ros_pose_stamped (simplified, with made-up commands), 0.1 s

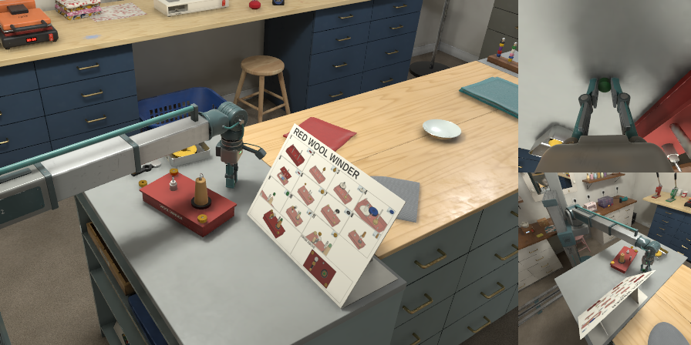R 455 -767 17, 0 0 -100, -89 46 0, 21. Base. Camera -911 -515 986, 80 -20 -56, -22 -98 4
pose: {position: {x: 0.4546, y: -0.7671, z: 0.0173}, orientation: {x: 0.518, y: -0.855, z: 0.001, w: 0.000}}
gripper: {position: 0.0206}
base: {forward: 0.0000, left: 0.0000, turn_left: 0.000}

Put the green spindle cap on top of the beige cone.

pose: {position: {x: 0.4533, y: -0.7666, z: 0.0313}, orientation: {x: 0.518, y: -0.855, z: 0.001, w: 0.000}}
gripper: {position: 0.0105}
